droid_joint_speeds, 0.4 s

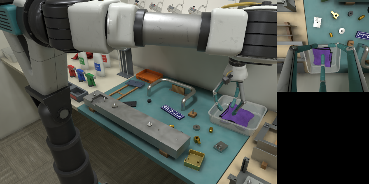R joints 86 68 -107 105 82 -70 -20, 519 -423 121, 0 0 -100, 53 85 0, 43, tips 0 -28 200, 25 14 200, -25 14 199. Torso joints 452. Base. Camera -242 -655 672, 61 59 -52, 66 -75 -8

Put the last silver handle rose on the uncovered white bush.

[0.01, 0.00, 0.00, 0.06, -0.03, -0.03, 0.06, 0.75, 0.000, 0.000, 0.000, 0.000, 0.000, 0.000, 0.000, 0.000, 0.000, 0.000, -0.057, 0.060, -0.001]
